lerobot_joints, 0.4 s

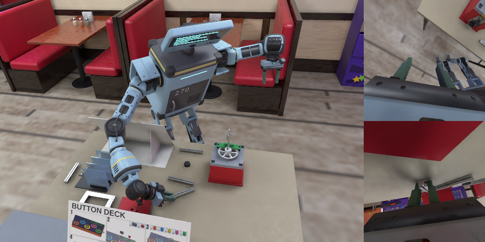R joints 83 54 -84 55 142 -68 72, 536 -376 15, 9 76 -64, -99 12 1, 18. L joints 112 81 -58 126 104 -104 22, 377 370 344, 15 -8 -99, -42 -91 0, 62. Torso joints 416. Base. Camera 1315 -723 1074, -71 39 -58, 51 86 -5
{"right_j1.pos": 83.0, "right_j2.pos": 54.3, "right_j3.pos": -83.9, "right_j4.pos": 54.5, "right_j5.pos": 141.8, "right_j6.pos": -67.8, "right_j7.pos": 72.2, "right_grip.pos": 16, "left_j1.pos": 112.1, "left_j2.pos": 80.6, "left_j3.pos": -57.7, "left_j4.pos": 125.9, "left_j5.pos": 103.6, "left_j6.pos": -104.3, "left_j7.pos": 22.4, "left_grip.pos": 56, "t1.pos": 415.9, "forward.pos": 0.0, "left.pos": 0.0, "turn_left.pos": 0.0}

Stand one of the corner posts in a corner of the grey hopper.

{"right_j1.pos": 84.3, "right_j2.pos": 56.3, "right_j3.pos": -83.9, "right_j4.pos": 58.3, "right_j5.pos": 140.6, "right_j6.pos": -67.8, "right_j7.pos": 75.1, "right_grip.pos": 1, "left_j1.pos": 112.1, "left_j2.pos": 80.6, "left_j3.pos": -57.7, "left_j4.pos": 125.9, "left_j5.pos": 103.7, "left_j6.pos": -104.3, "left_j7.pos": 22.4, "left_grip.pos": 56, "t1.pos": 415.8, "forward.pos": 0.2, "left.pos": 0.0, "turn_left.pos": 0.0}
